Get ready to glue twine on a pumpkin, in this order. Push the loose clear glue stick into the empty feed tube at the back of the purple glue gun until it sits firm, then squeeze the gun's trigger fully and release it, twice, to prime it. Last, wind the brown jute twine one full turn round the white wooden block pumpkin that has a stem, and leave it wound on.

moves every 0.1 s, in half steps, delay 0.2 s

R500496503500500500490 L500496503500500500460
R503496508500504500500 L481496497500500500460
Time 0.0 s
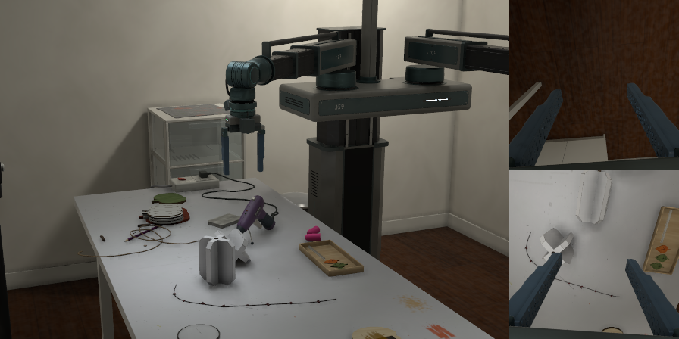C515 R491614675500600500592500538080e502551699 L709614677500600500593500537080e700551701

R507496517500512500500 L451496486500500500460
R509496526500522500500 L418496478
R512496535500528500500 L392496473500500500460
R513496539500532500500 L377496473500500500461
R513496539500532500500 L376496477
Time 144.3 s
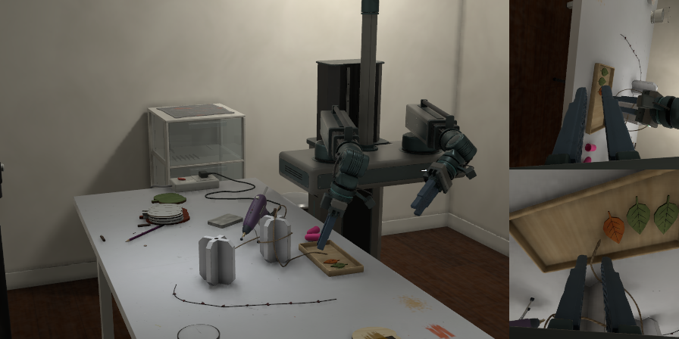C515 R542671690466594501497500400017e562612716 L604648699439557445458418462018e642612759

R500514503e501516499 L501514501e500516500
hold
L500496503
hold
hold
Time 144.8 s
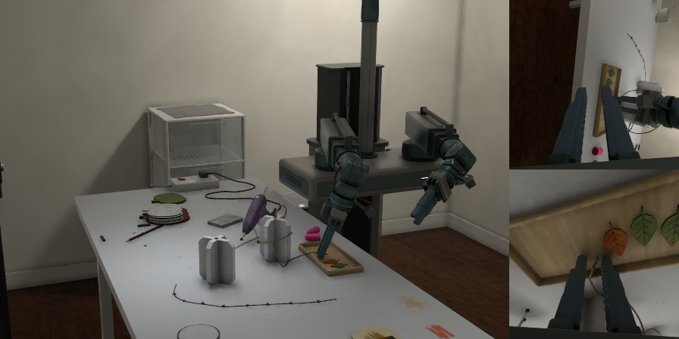C515 R542676690466594501497500400017e562617716 L605653699439557445458418462018e643617759

R500496500500500500483
hold
hold
R500496503
hold
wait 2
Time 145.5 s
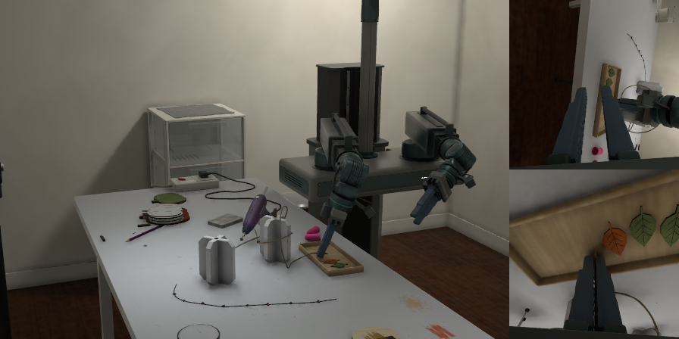C515 R542676690466594501497500400001e562617715 L604653699439557445458418462018e643617759

hold
hold
hold
hold
hold
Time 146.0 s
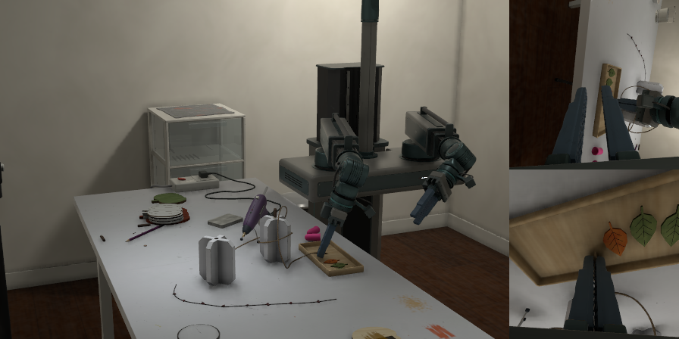C515 R542676690466594501497500400001e562617715 L604653699439557445458418462018e643617759

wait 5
R501490501e500494500 L500492503e500494500
R501476501e500480500 L500478503e500480500
R500460503e501464499 L500460503e500464500
R500450503e501456499 L500450500e500456500
R499450501e501454499 L500450500e500454500
R500460500e500462497 L501460501e500462500
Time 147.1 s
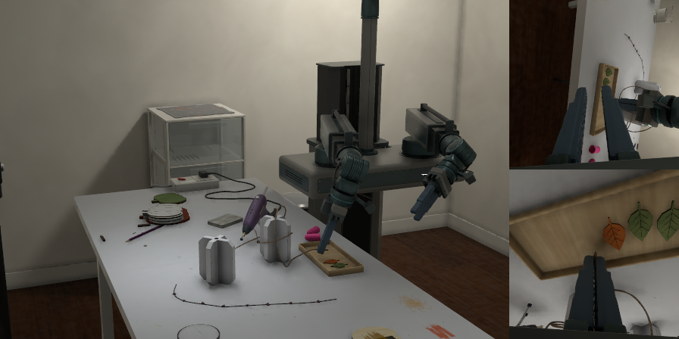C515 R542670690466594501497500400001e562610715 L604647699439557445458418462018e643610759

R500476500e500480497 L500478503e500480500
R500492503
R500498503
hold
hold
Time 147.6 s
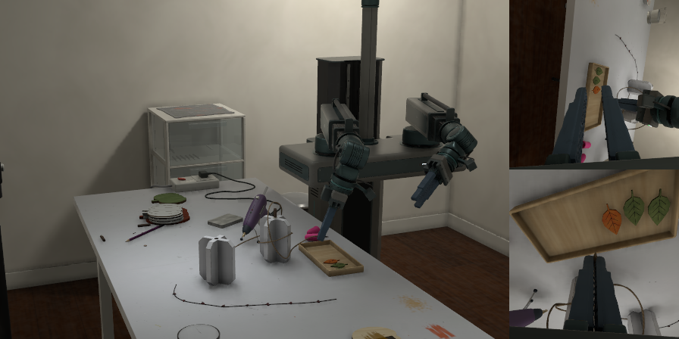C515 R542664690466594501497500400001e562605715 L604641699439557445457418462018e642605759

hold
hold
hold
R501500501 L500500503
R501510501e501514499 L500512503e500514500
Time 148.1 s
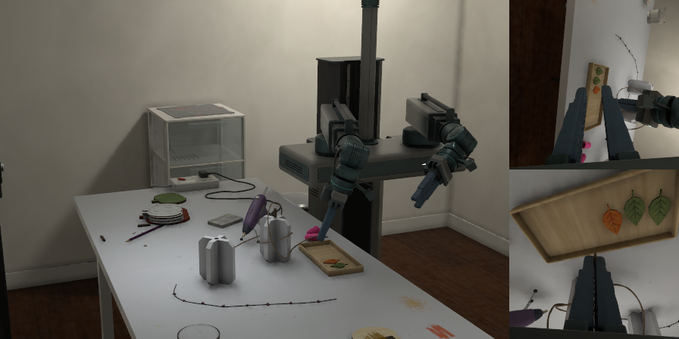C515 R542664690466594501497500400001e562605715 L604641699439557445457418462018e642605759

R499522501e500524500 L501522501e500524500
R499522501e499526499 L500522500e500526500
R500512503e500514500 L501512501e500514500
hold
L500496503
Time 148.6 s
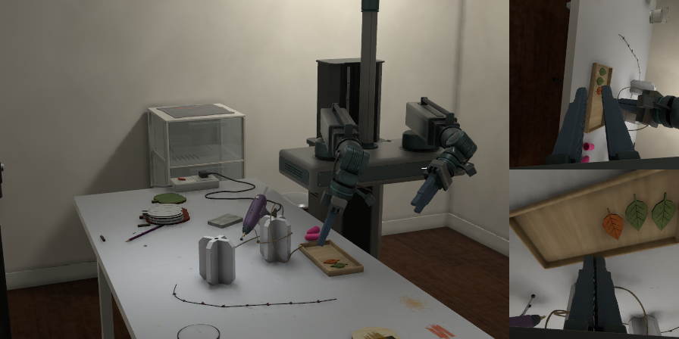C515 R542668690466594501497500400001e562609715 L604645699439557445458418462018e643609759

hold
hold
R500502500501500493500
R500508500501500484500
R499510499499500477500
R497510500497500473500
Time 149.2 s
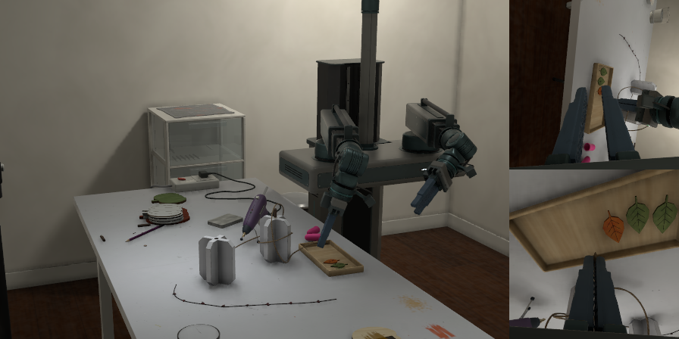C515 R542669690469595501497501400001e560609715 L604645699439557445458418462018e643609759

R499508499497500470500
R499504499498500472500
R500502500500500476500
R499498501499500483500
R499498501500500492500
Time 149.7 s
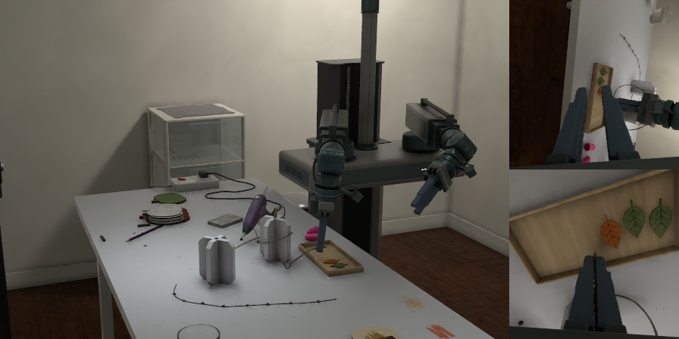C515 R541672689494600500497500400001e547609715 L604645699439557445458418462018e643609759

R501496501500500497500
hold
hold
R497496497500492503500
R494496492500484506500
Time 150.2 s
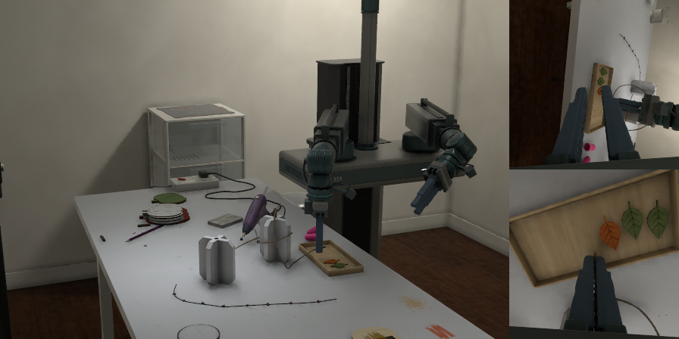C515 R541672689500600500497500400001e545609715 L604645699439557445458418462018e643609759

R492496485499478507500
R492496482498474509500
R492496479499470510500
R492496476499470510500
R493494472496472510500
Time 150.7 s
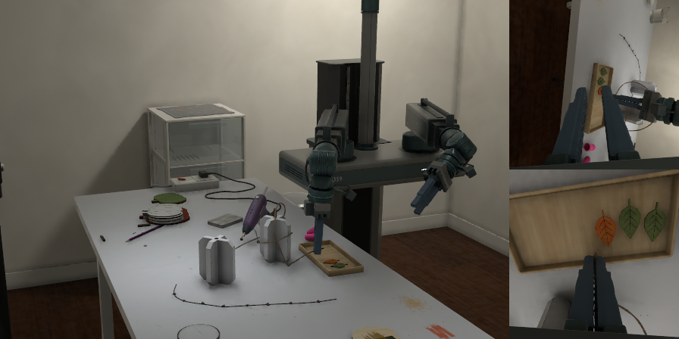C515 R539672685493600499518500402001e546609711 L604645699439557445458418462018e643609759

R495494466495474512500
R502494462495480512500
R505494459496486510500
R509494460498494509500
R512494460496498507500
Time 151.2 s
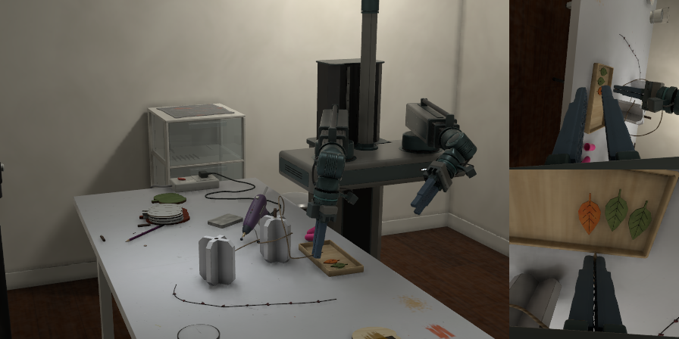C515 R539671675484599494539500408001e550609705 L604645699439557445458418462018e643609759

R511494467496500507500
R506494478
R504496490499500501500
hold
hold
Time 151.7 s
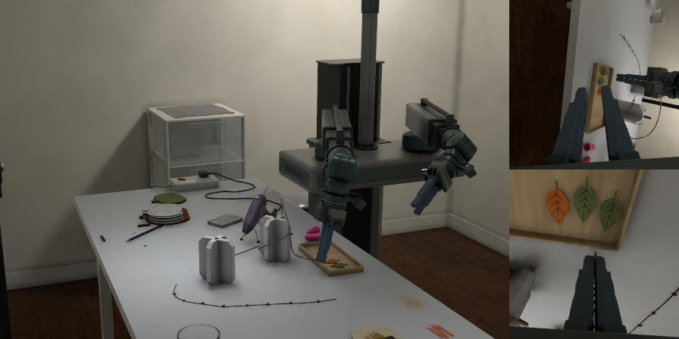C515 R541671667479597492539500408001e554609698 L604645699439557445458418462018e643609759

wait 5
R504496493499508501500
R509496481499518501500
R514496470499528501500
R516496464499532501500
R518496459500534503500
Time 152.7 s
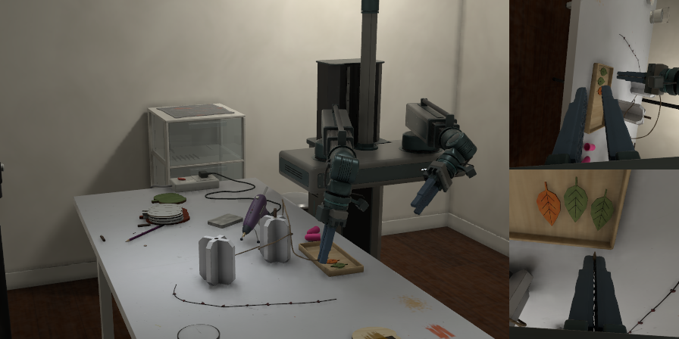C515 R542671664478597493531500405001e557609693 L604645699439557445458418462018e643609759

R518496459500534503500
R519496461500536503500
R516496464499534501500
R514496470500528500500
R510496480500520500500
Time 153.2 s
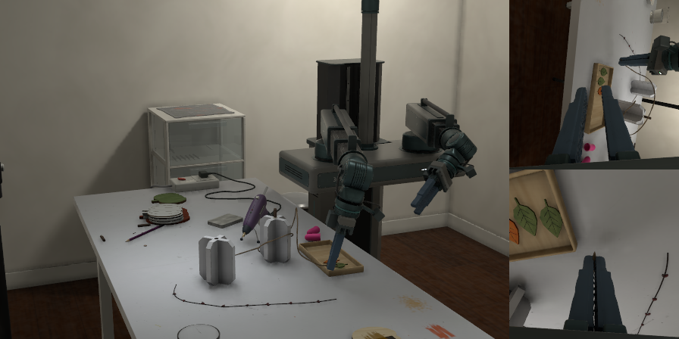C515 R547670653475597501499500400001e562609677 L604645699439557445458418462018e643609759

R507496490
hold
hold
R500496503
hold
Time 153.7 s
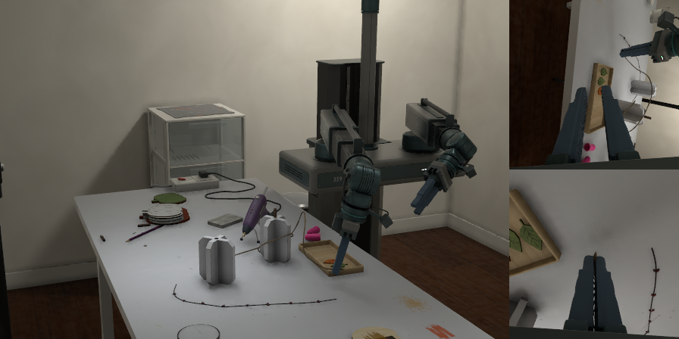C515 R549670649475597504487500401001e563609673 L604645699439557445458418462018e643609759

R500494503 L500496503
R500482503e501486499 L500484503e500486500
R500466503e501470499 L500468503e500470500
R500452503e503460497 L500452503e501460501
R500442500e505456497 L501444501e503456503
R500438500e508454497 L501440501e503454503
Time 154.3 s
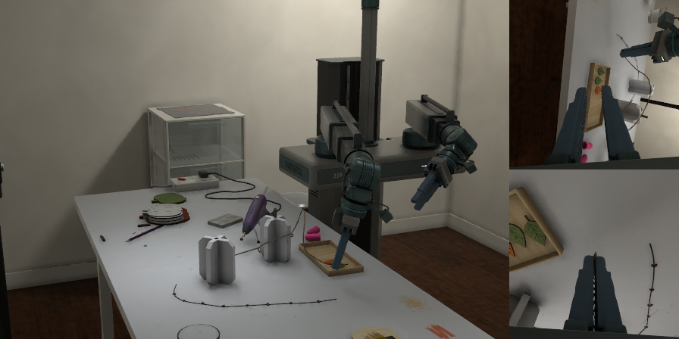C515 R549665649475597503487500401001e563604673 L604640699439557445458418462018e643604759

R501440501e505456497 L501444501e501456501
R500442503e503456500 L500448503e500456500
R500444503e500456500 L499450501e499456499
R499454501e494458500 L500462503e497458497
R499472501e496476499 L500478503e497476497
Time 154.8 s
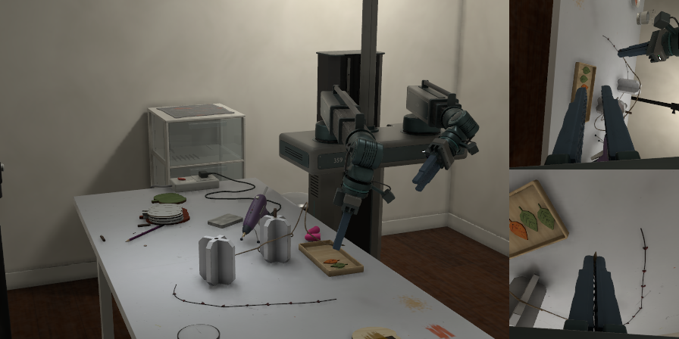C515 R549653649473596504487500401001e564594673 L605628699439556444458417462018e643594759

hold
hold
R500498503
hold
R500496503500502500500
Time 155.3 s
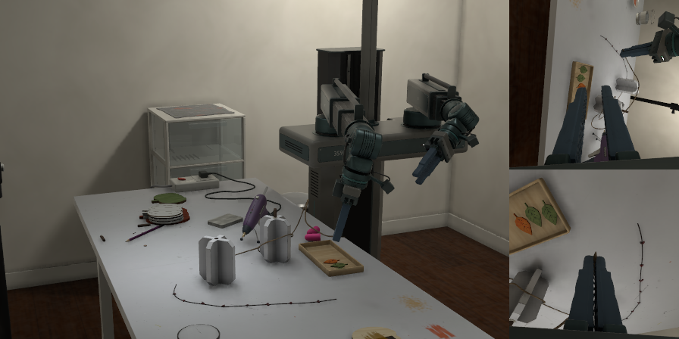C515 R549649649475597503487500401001e563588673 L604624699439557445457418462018e642588759

R503498494500508500500
R506498484500516497500
R510500474498526493500
R511500470497534492500
R512500465497536492500
R514498464497536492500
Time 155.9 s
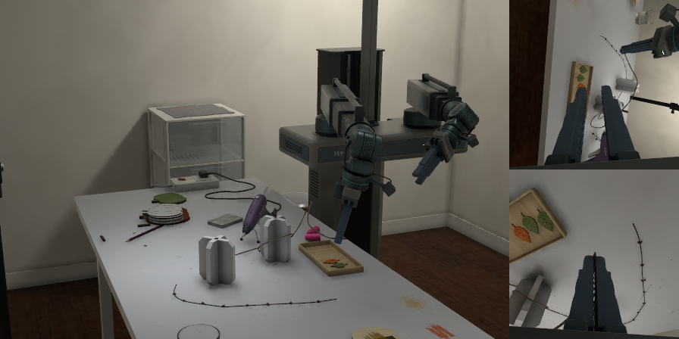C515 R550650644479597506472500404001e562588665 L604624699439557445458418462018e643588759

R515498460497536492500
R515498457494536492500
R516498455494536492500
R517498454492534490500
R518498449491530492500
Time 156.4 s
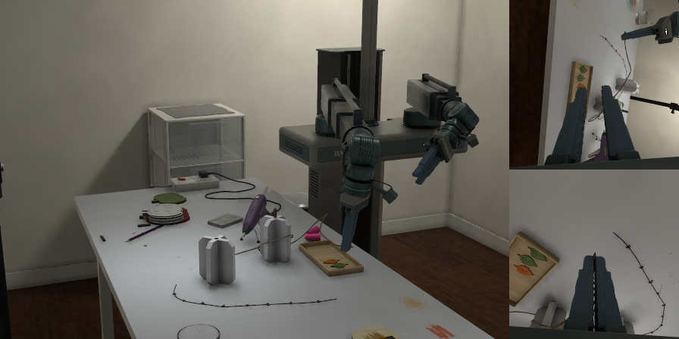C515 R554651633489599508441500419001e560588653 L604624699439557445458418462018e643588759

R517498451493528493500
R518496449493526493500
R518496449491526492500
R515496460491522495500
R511494470493516496500
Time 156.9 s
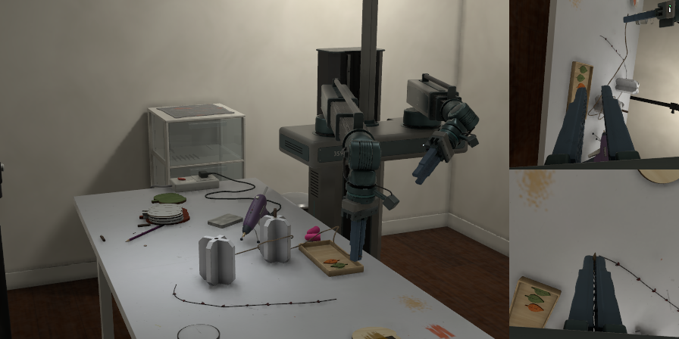C515 R559651619497600504421500438001e560588642 L604624699439557445458418462018e643588759

R506494484497508497500
hold
hold
hold
R504494496499502501500
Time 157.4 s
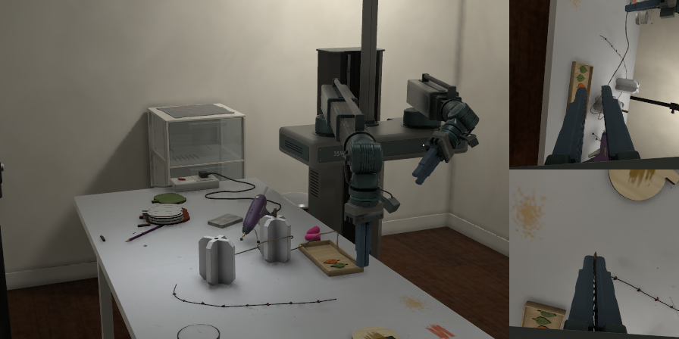C515 R561651613500600500416501446001e560588639 L604624699439557445458418462018e643588759

R507494490499504501500
R509494484500504500500
R510494480500504500500
R510494477500506500500
R510494480500506500500
R510494480500506500500
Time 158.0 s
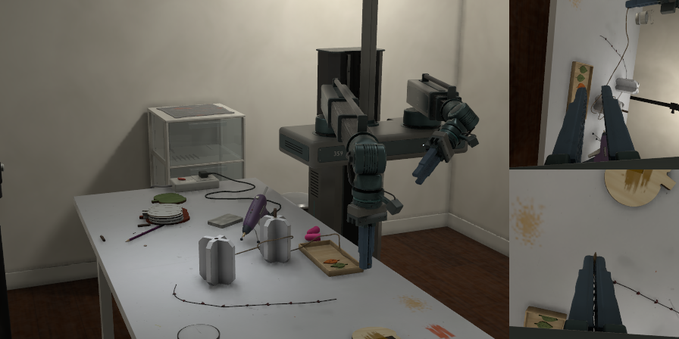C515 R563651609500600500414500449001e562588634 L604624699439557445458418462018e643588759

R510494480500506500500
R508494483
R507494490499502499500
R504494496
hold
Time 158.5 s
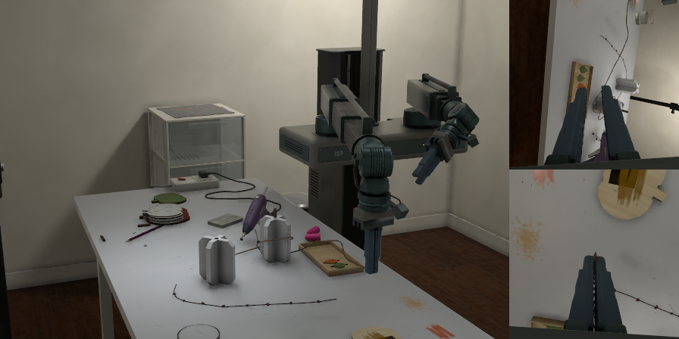C515 R565651603500600501411500454001e563588629 L604624699439557445458418462018e643588759

hold
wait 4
R500502503e501506499 L500504503e500506500
R500516503e501520499 L500518503e500520500
R501532501e501534499 L501534501e499534499
R501544501e503542497 L501546501e500542497
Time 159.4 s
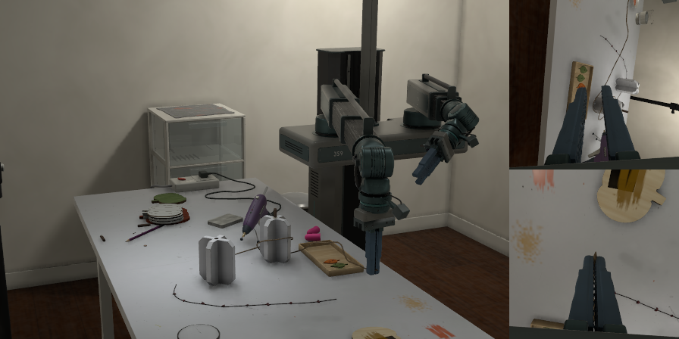C515 R565652603500600500411500454001e563590629 L604625699439557445458418462018e642590759

R501552501e501544499 L501554501e497544495
R500552503e501544499 L500552503e497544497
R500554503e501544499 L500550503e497544497
R499552501e501544499 L500546503e499544499
R499554501e501544499 L500548503e499544499
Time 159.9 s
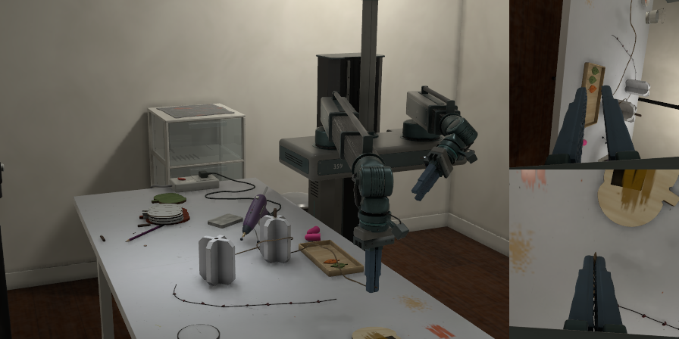C515 R565664603500600500411500454001e564602629 L604638699440559446457419461018e642602759

R501552501e501544499 L500546503e499544499
R501544501e501544499 L500540503e501544501
R501530501e501534499 L501524501e503534503
L501508501
R500496503
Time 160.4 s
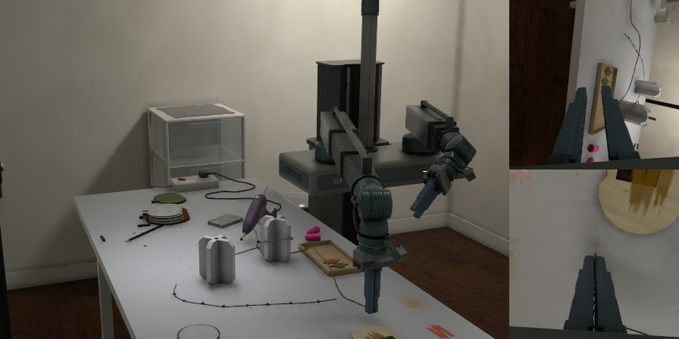C515 R565677603500600500411500454001e563614629 L604650699439558445457418461018e642614759

hold
hold
R500496500500500500534
hold
R500496503
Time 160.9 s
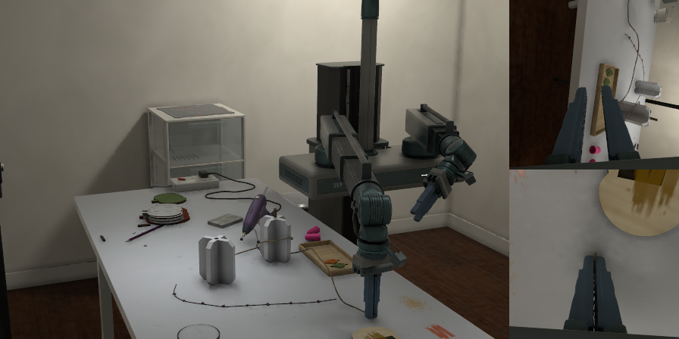C515 R565677603501600500411501454001e563614629 L604650699439557445458418462018e643614759

hold
hold
hold
hold
hold
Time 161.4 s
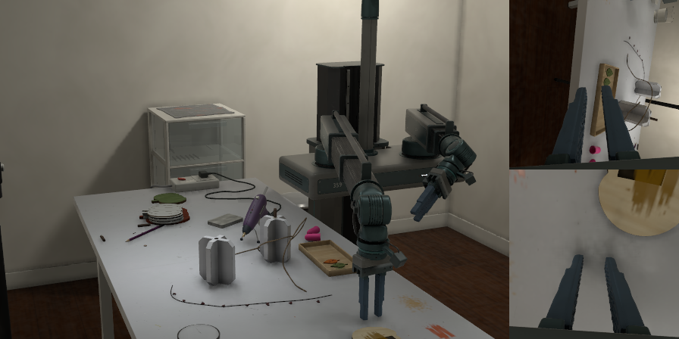C515 R565677603501600500411501454035e563614629 L604650699439557445458418462018e643614759

hold
hold
hold
hold
hold
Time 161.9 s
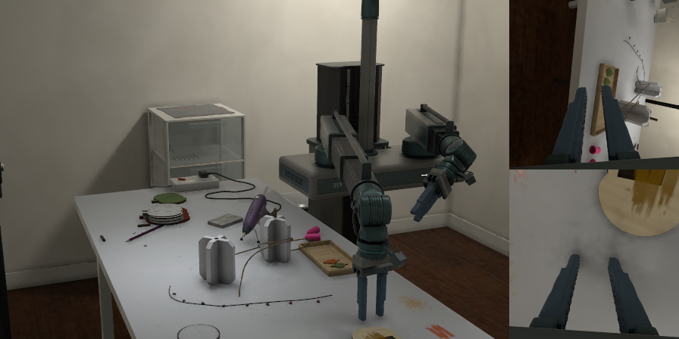C515 R565677603501600500411501454035e563614629 L604650699439557445458418462018e643614759

hold
hold
hold
hold
hold
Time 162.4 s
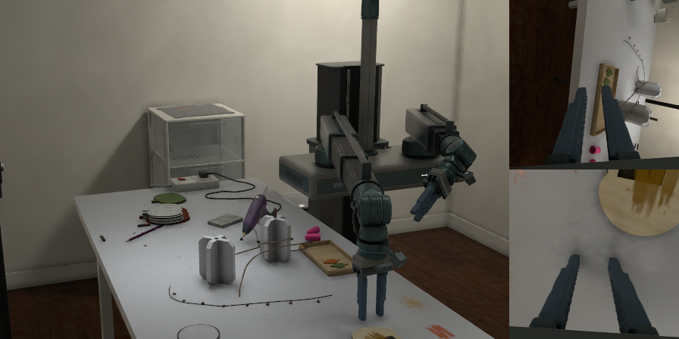C515 R565677603501600500411501454035e563614629 L604650699439557445458418462018e643614759

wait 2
R501492501 L500492503
R501482501e501486499 L500482503e500486500
R501466501e501472499 L501470501e499472499
R500454503e501462499 L501456501e501462499
R500444503e501456499 L500446503e501456501
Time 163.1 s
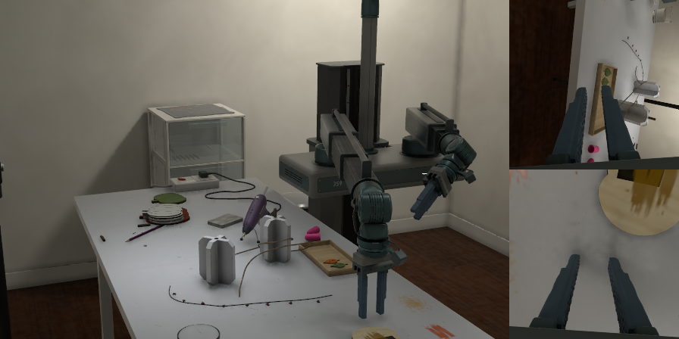C515 R565674603501600500411501454035e563611629 L604647699439557445458418462018e643611759

R499438501e501454499 L500440503e503454503
R500440500e501456499 L501444501e501456501
R501438501e501456499 L501444501e501456501
R500436503e503456500 L500444503e501456501
R500440503e503456500 L500448503e500456500
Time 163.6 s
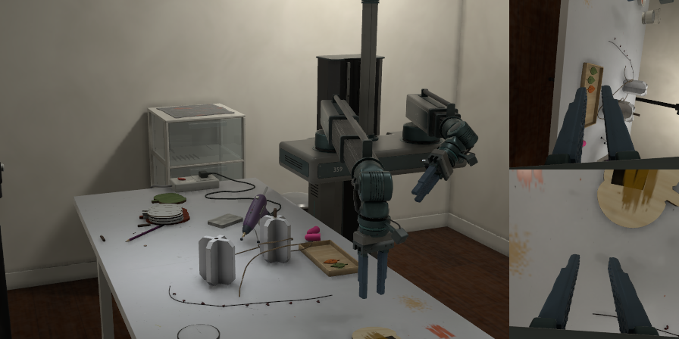C515 R565663603501600500411501454035e563601629 L605635699439556444458417462018e643601760

R500438503e501456499 L500448503e500456500
R501438501e501456499 L499448501e500456500
R501438501e501456499 L500448503e500456500
R501438501e501456499 L501448501e500456500
R500440503e501456499 L501450501e501456499
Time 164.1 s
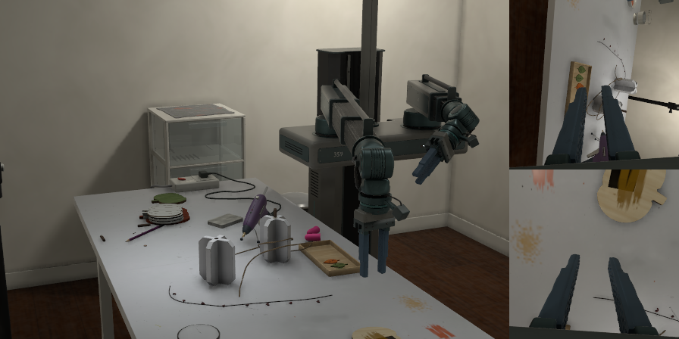C515 R565649603501600500411501454035e563586629 L604622699438556444459417463018e643586760

R500448503e501456499 L500456503e498456496
R499462501e501466499 L500470503e497466497
R499480501 L500484503e499484499
hold
hold
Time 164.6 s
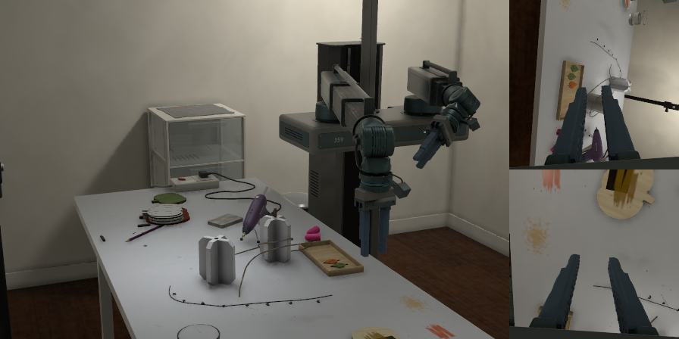C515 R565640603500600500411500454035e563577629 L604613699439557445457418462018e642577759

hold
hold
hold
hold
hold
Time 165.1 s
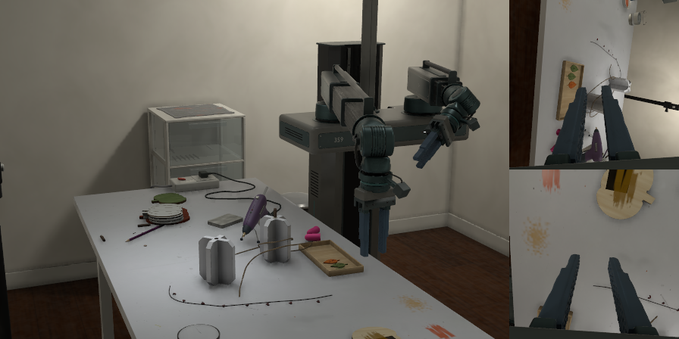C515 R565640603501600500411501454035e563577629 L604613699439557445458418462018e642577759

hold
hold
hold
hold
hold
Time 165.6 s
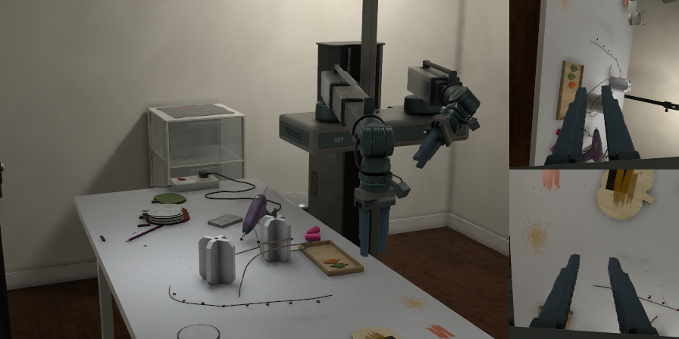C515 R565640603501600500411501454035e563577629 L604613699439557445458418462018e642577759

done
